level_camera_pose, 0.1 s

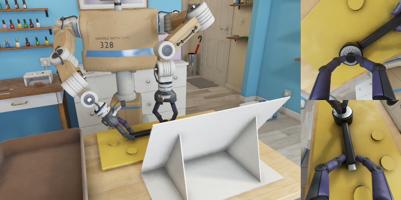R -97 472 770, 64 76 8, 13 0 -99, 25, tips 0 -21 146, 0 20 147. L 51 439 822, 0 100 0, -96 1 27, 18, tips 0 18 145, 0 -17 146. Base. Camera 501, -1 38 92, 100 4 0
R476618442564576508513500401025t500500500i500500500 L513610456500600500404501527018t500500500i500500500 B500500500

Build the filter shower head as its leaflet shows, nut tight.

R476618442564576508513500401019t500501499i500494500 L513610456500600500403500523004t500495498i500508497
